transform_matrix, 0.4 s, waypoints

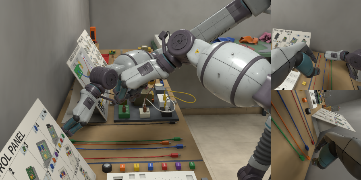R 869 124 56, 71 -1 -71, 2 100 1, 13, tips 21 35 153, 24 81 155, 9 54 93. L 644 209 218, 27 -45 -85, -87 -49 -1, 11, tips 21 -36 154, 24 -81 155, 9 -54 93. Base. Camera 658 1147 582, -4 -94 -34, -100 5 0
right matrix: -0.708 0.021 0.706 0.869 0.021 1.000 -0.009 0.124 -0.706 0.009 -0.708 0.056; gripper: 0.013; thumb: 0.021 0.035 0.153; index: 0.024 0.081 0.155; middle: 0.009 0.054 0.093
left matrix: 0.417 -0.869 0.266 0.644 -0.742 -0.495 -0.453 0.209 0.525 -0.008 -0.851 0.218; gripper: 0.011; thumb: 0.021 -0.036 0.154; index: 0.024 -0.081 0.155; middle: 0.009 -0.054 0.093
base: 0.000 0.000 0.000

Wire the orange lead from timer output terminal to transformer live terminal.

right matrix: -0.709 -0.018 0.705 0.872 -0.006 1.000 0.019 0.122 -0.706 0.009 -0.709 0.049; gripper: 0.012; thumb: 0.021 0.036 0.153; middle: 0.009 0.055 0.092
left matrix: 0.418 -0.869 0.266 0.644 -0.742 -0.495 -0.453 0.209 0.525 -0.008 -0.851 0.218; thumb: 0.021 -0.035 0.154; index: 0.023 -0.081 0.155; middle: 0.008 -0.054 0.092
